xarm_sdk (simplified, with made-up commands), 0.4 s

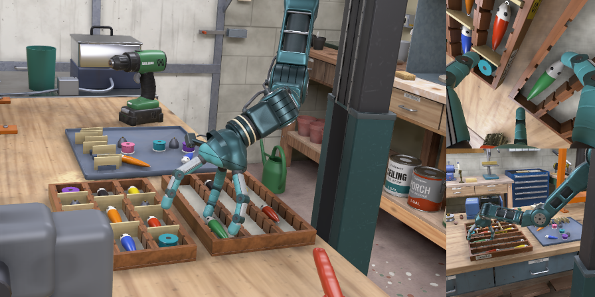R 381 517 50, 32 25 -91, -93 -13 -36, 129, tips 0 -73 152, 63 36 153, -63 36 152. Base. Camera 538 1486 490, -18 -94 -30, -98 16 8
arm.set_servo_cartesian([380.7, 516.9, 50.2, -158.7, 11.2, -77.9])
arm.set_gripper_position(741)
arm.move_thumb(0.0, -73.1, 152.4)
arm.move_index(62.9, 36.3, 152.6)
arm.move_middle(-62.8, 36.2, 152.3)
base.move(0.0, 0.0, 0.0)

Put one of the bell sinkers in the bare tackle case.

arm.set_servo_cartesian([385.9, 497.2, 88.4, -160.0, 11.7, -80.5])
arm.set_gripper_position(694)
arm.move_thumb(0.0, -66.1, 152.4)
arm.move_index(58.4, 33.8, 152.6)
arm.move_middle(-57.3, 33.3, 152.3)
